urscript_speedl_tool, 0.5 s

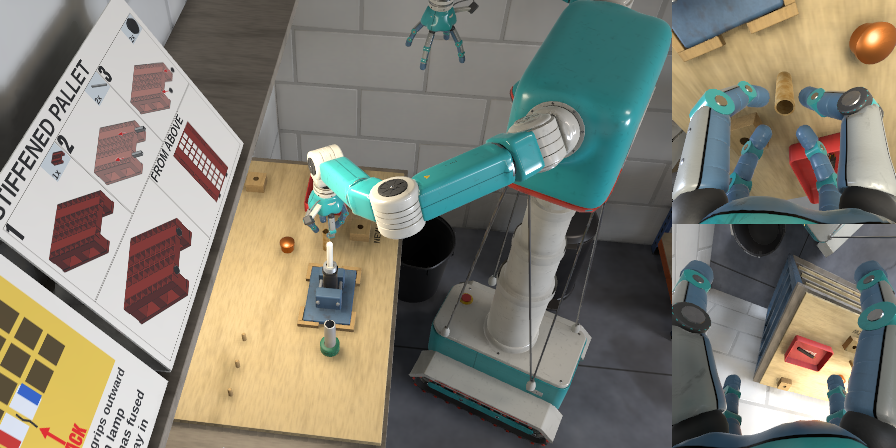R 247 1028 1507, 0 100 0, -49 0 -87, 126, tips 0 -73 123, 72 0 123, 0 72 123, -72 0 123. L -27 1287 1146, -1 100 0, -95 -1 -31, 37, tips 0 25 123, 25 0 123, 0 -25 123, -25 0 123. Base. Camera 1388, 0 74 67, 100 0 0

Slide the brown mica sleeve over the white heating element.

speedl(in_tool([0.000, 0.000, 0.000, 0.00, 0.00, 0.00]), a=5) # right
rq_move(0) # right
set_thumb([0.000, 0.000, 0.000]) # right
set_index([0.000, 0.000, 0.000]) # right
set_middle([0.000, 0.000, 0.000]) # right
set_ring([0.000, 0.000, 0.000]) # right
speedl(in_tool([0.000, 0.000, 0.073, 0.00, 0.00, 0.00]), a=5) # left
rq_move(181) # left
set_thumb([0.000, 0.000, 0.000]) # left
set_index([0.000, 0.000, 0.000]) # left
set_middle([0.000, 0.000, 0.000]) # left
set_ring([0.000, 0.000, 0.000]) # left
set_base([0.000, 0.000, 0.000])
